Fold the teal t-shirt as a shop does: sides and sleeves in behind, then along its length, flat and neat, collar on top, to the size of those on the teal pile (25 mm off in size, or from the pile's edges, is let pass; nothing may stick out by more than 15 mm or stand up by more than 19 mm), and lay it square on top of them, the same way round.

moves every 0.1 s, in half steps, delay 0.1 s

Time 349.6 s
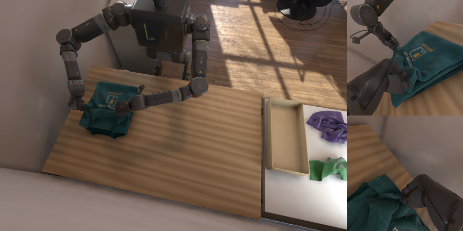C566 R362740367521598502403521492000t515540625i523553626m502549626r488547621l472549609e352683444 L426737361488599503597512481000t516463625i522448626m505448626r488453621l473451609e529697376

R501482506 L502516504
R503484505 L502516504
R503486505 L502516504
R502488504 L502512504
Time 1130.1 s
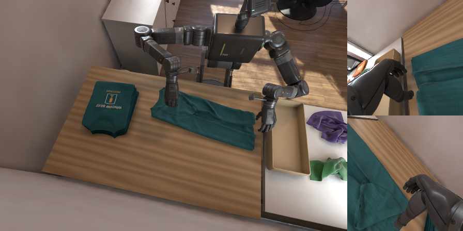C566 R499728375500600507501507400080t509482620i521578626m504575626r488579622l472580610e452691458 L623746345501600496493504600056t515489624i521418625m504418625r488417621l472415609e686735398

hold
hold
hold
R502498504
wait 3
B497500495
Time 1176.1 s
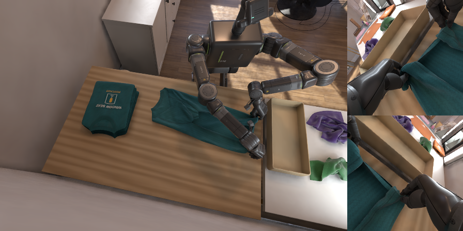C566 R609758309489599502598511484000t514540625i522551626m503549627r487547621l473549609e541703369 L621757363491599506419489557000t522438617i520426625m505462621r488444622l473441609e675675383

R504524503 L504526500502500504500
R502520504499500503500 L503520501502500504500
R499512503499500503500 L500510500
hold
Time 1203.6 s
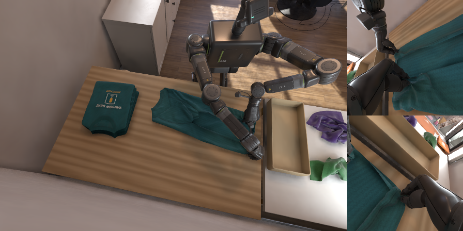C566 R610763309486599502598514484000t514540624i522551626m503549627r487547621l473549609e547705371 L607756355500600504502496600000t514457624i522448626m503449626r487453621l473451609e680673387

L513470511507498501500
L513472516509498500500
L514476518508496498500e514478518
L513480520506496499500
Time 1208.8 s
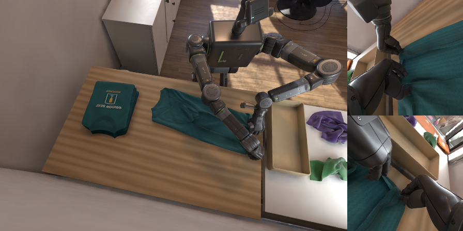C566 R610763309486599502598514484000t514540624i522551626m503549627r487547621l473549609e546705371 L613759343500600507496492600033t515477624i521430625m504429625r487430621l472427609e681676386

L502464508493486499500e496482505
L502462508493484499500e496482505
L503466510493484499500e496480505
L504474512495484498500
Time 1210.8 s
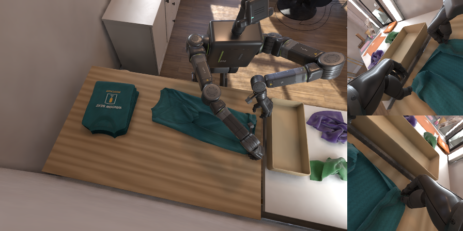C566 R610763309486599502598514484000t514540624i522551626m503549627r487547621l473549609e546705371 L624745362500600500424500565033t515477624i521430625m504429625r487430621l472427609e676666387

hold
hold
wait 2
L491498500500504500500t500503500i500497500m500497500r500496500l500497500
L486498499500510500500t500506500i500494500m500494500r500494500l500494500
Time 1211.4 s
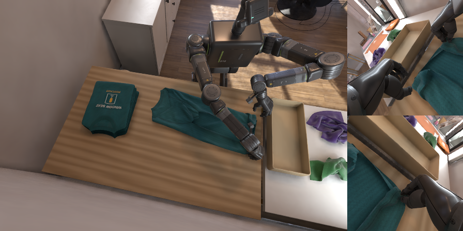C566 R610763309486599502598514484000t514540624i522551626m503549627r487547621l473549609e546705371 L625745363500600500423500563033t515477624i521430625m504429625r487430621l472427609e676666387

L482496496500514500500
L479498495500516500500
L477498494500520500500t500501500
L476498493500520500500
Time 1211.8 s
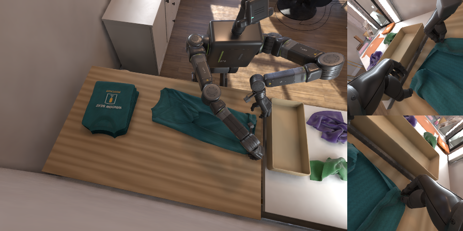C566 R610763309486599502598514484000t514540624i522551626m503549627r487547621l473549609e546705371 L622745362500600500429500570044t515483624i521424625m504424625r487424621l472421609e675666386

L475500491500522500500
L474500489498524501500e495496498
L472500490498524501500
L471500488500524500500
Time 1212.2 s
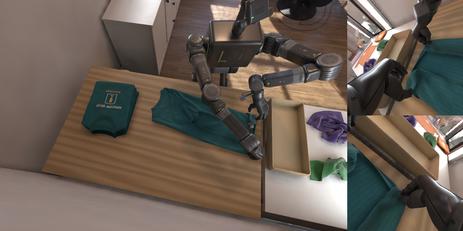C566 R610763309486599502598514484000t514540624i522551626m503549627r487547621l473549609e546705371 L616745360500600500442500581044t515483624i521424625m504423625r487424621l473421609e674666386

L470500486500526500500
L470500486500528500500
L469502485500526500500
L468504483498526501500
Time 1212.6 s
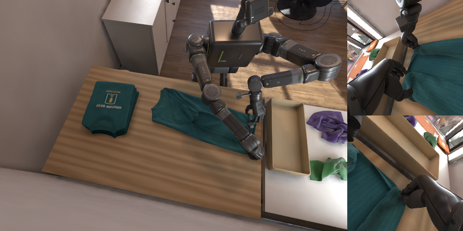C566 R610763309486599502598514484000t514540624i522551626m503549627r487547621l473549609e547705371 L610746357500600500459500591044t515483624i521424625m504423625r487424621l473421609e672667385

L467508481498526501500
L466516479500526500500
L469524480500526500500e487516489
L475528482500524500500e493514490
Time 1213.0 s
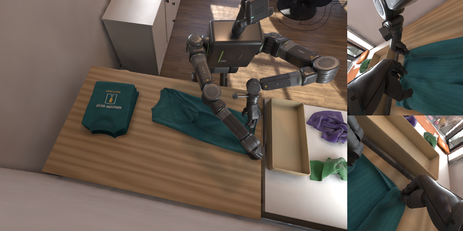C566 R610763309486599502598514484000t514540624i522551626m503549627r487547621l473549609e547705371 L604748352500600500477500597044t515483624i521424625m504423625r487424621l473421609e671669383

L485528490498518501500
L492530498498512501500
L496532500
L498532501
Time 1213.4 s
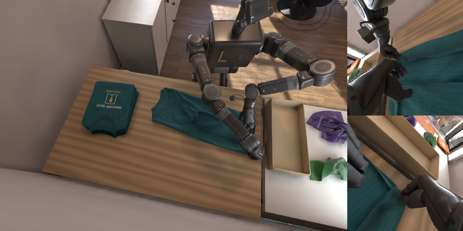C566 R610763309486599502598514484000t514540624i522551626m503549627r487547621l473549609e547705371 L600755349500600500491500600044t515483624i521424625m504423625r487424621l473421609e670673381

L499532503
L499530503
L498516501
L498504501
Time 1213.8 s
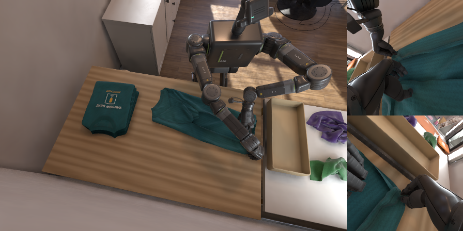C566 R610763309486599502598514484000t514540624i522551626m503549627r487547621l473549609e547705371 L600762349500600500492500600044t515483624i521424625m504423625r487424621l473421609e669678379

hold
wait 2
L498498505t500495500i500505500m500505500r500504500l500505500
hold
L498498508t500495500i500505500m500505500r500504500e493494499
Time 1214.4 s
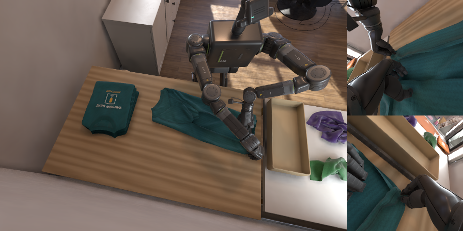C566 R610763309486599502598514484000t514540624i522551626m503549627r487547621l473549609e547705371 L600763350500600500492500600043t515482624i521425626m504424625r487424621l472422609e669679379

L498498508t500496500i500506500m500505500r500504500l500505500
L498496508t500496500i500505500m500505500r500504500l500505500
L499496507i500506500m500505500r500504500l500505500
L499498507t500496500i500506500m500505500r500504500l500505500
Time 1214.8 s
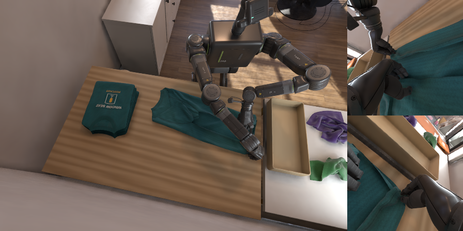C566 R610763309486599502598514484000t514540624i522551626m503549627r487547621l473549609e546705371 L600763351500600500492500600030t515476624i521432626m504431625r487430621l473429609e668678379

L499498507t500496500i500506500m500505500r500504500l500505500
L498498508t500496500i500506500m500505500r500504500l500505500
L498498508t500496500i500506500m500505500r500504500l500505500
L498498508t500496500i500506500m500505500r500504500l500505500
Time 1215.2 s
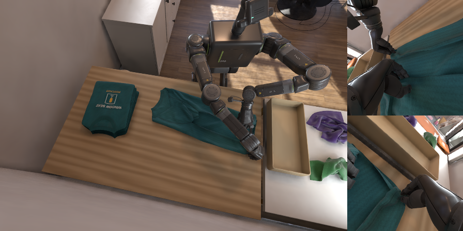C566 R610763309486599502598514484000t514540624i522551626m503549627r487547621l473549609e546705371 L600763352500600500492500600019t515472624i521439626m504437625r487435621l473435609e668678379

L499498507t500496500i500506500m500505500r500504500l500505500
L499498507t499496500i500506500m500505500r500504500l500505500
L499498507t499496500i500507499m500505500r500504500l500505500
L498498508t500495500i500507498m500505500r500504500l500506500
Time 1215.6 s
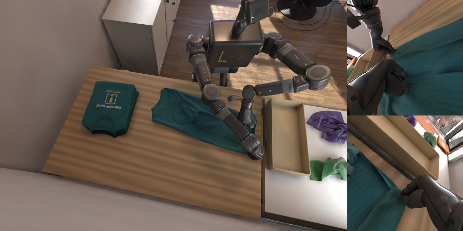C566 R610763309486599502598514484000t514540624i522551626m503549627r487547621l473549609e546705371 L600763353500600500492500600007t515467624i521446626m504444625r487440621l473441609e668678379

Lt500495500m500505500r500504500l500506500
L498498505t500494500m500505500r500504500l500506500
Lt500493499m500506499r500505500
Lt501490497i499504499m500503498r500508500
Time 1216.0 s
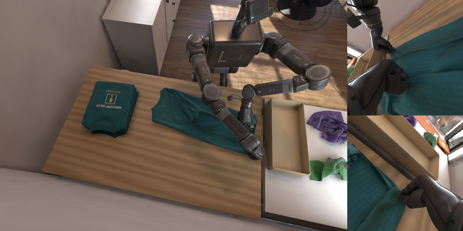C566 R610763309486599502598514484000t514540624i522551626m503549627r487547621l473549609e546705371 L600763354500600500492500600001t515465625i521450625m504448626r487445621l472449610e668678379

Lt503476490i498513495m500508495
Lt504464483i497520491m501511494
Lt505462480i498523489m501511494
hold
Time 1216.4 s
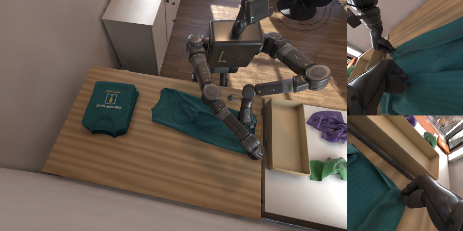C566 R610763309486599502598514484000t514540624i522551626m503549627r487547621l473549609e546705371 L600763354500600500492500600000t515462625i521449626m504451625r487452621l472451609e668678379

hold
hold
L499490503502500499500
L497480504
L498472505504500500500
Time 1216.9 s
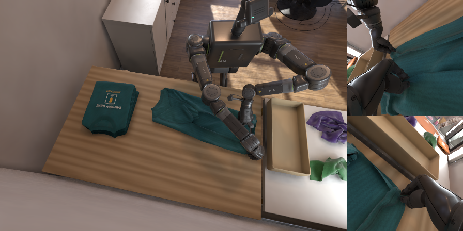C566 R610763309486599502598514484000t514540624i522551626m503549627r487547621l473549609e546705371 L600762355500600500492500600000t515462625i521449626m506450625r487453621l472451609e668678379

L500470509505500502500
L501466511507500501500
L500466513507500501500e509474513
L502468517507500501500
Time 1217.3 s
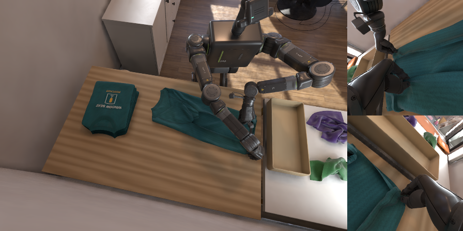C566 R610763309486599502598514484000t514540624i522551626m503549627r487547621l473549609e546705371 L600756356499600504492496600000t515462625i521449626m506450625r487453621l472451609e670674381

L501470520509500500500
L502472521509500500500
L502476521507500501500
L502480521506500499500
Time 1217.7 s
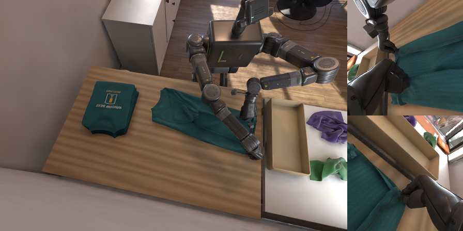C566 R610763309486599502598514484000t514540624i522551626m503549627r487547621l473549609e547705371 L601750360499599510492490599000t515462625i521449626m506450625r487453621l472451609e672669384

L500484518504500500500
L499490512
hold
hold
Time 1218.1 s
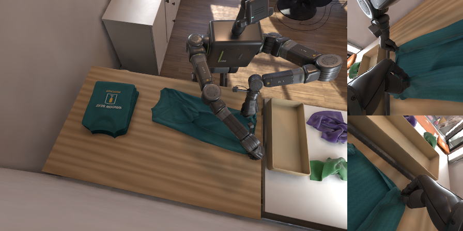C566 R610763309486599502598514484000t514540624i522551626m503549627r487547621l473549609e547705371 L601747363499599513492487599000t515462625i521449626m506450625r487453621l472451609e674668385

hold
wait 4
L497504504502500499500
L497510504
L497516506503500501500
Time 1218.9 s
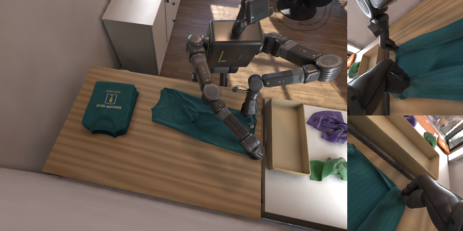C566 R610763309486599502598514484000t514540624i522551626m503549627r487547621l473549609e547705371 L601748364499599514492486599000t515462625i521449626m506450625r487453621l472451609e674668385

L497518506
L498520508503500501500
L495518507
L495516507502500499500e492508493
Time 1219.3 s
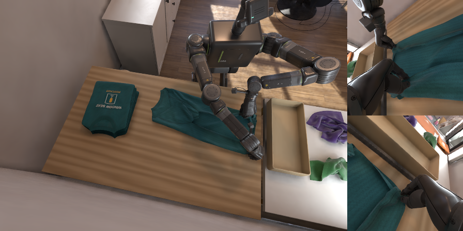C566 R610763309486599502598514484000t514540624i522551626m503549627r487547621l473549609e547705371 L601752365498599516491484598000t515462625i521449626m506450625r487453621l472451609e673671384

L497512506502500499500e495502496
L499506503
hold
hold
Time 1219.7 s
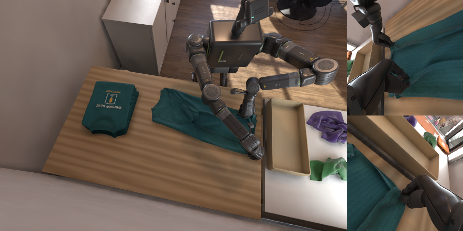C566 R610763309486599502598514484000t514540624i522551626m503549627r487547621l473549609e546705371 L601755366499599517492483598000t515462625i521449626m506450625r487453621l472451609e672672383

hold
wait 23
L496488500500500504500
L495476498498500508500
L496468497495500512500
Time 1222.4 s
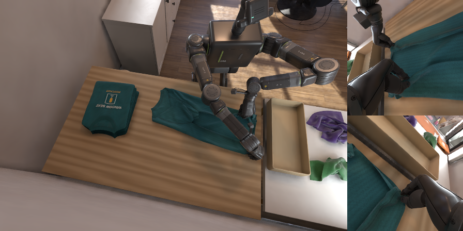C566 R610763309486599502598514484000t514540624i522551626m503549627r487547621l473549609e547705371 L600753365496599517492483598000t515462625i521449626m506450625r487453621l472451609e673672383

L495466496496500514500
L495466496495500516500
L495466496496500518500
L494468497496500518500
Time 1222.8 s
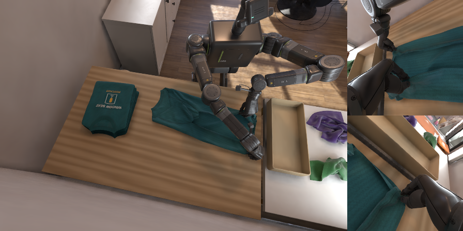C566 R610763309486599502598514484000t514540624i522551626m503549627r487547621l473549609e546705371 L600746364486598513494486599000t515462625i521449626m506450625r487453621l472451609e679671387

L492470498496500518500e528500519
L492472498495500521500e529504521
L493474499496498522500
L491478500496498522500
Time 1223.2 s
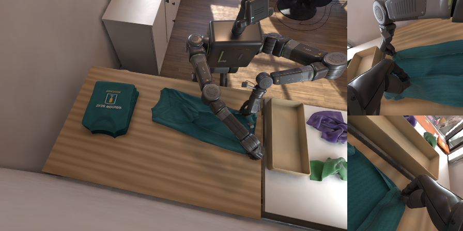C566 R610763309486599502598514484000t514540624i522551626m503549627r487547621l473549609e546706371 L598740363469595510495488599000t515462625i521448626m506450625r487453621l472451609e687672392

L491478500496500522500
L491478500496500522500
L491478500496500522500
L491480500496498522500
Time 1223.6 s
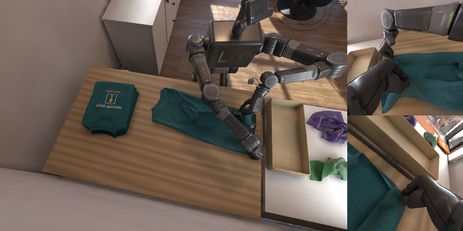C566 R610763309486599502598514484000t514540624i522551626m503549627r487547621l473549609e546706371 L596736362456589507497490599000t515462625i521448626m506450625r487453621l472451609e692675395

L491480500495498521500
L491480500497500520500
L491480500499500519500
L493482499498500517500e512506514
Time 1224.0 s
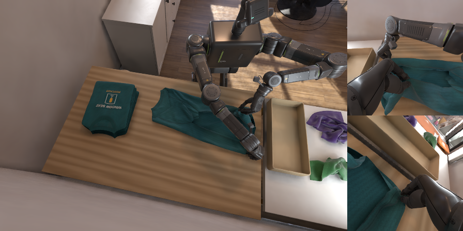C566 R610763309486599502598514484000t514540624i522551626m503549627r487547621l473549609e546706371 L594731362442582505497492600000t515462625i521448626m506450625r487453621l472451609e697679398

L494486501497498515500e513510511
L494486501498498513500
L496490500498500510500
hold
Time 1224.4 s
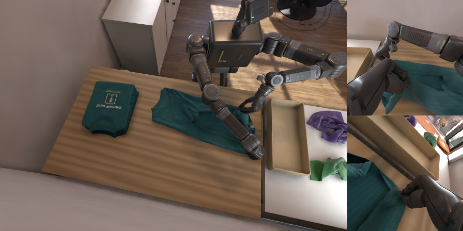C566 R610763309486599502598514484000t514540624i522551626m503549627r487547621l473549609e546706371 L592728362434575503497493600000t515462625i521448626m506450625r487453621l472451609e700682400

L496496502499500503500
hold
hold
hold
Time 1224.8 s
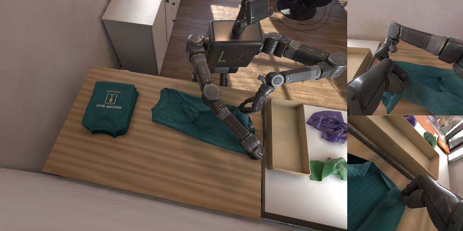C566 R610763309486599502598514484000t514540624i522551626m503549627r487547621l473549609e546705371 L592728361433574503497494600000t515462625i521448626m506450625r487453621l472451609e700682401

hold
hold
hold
hold
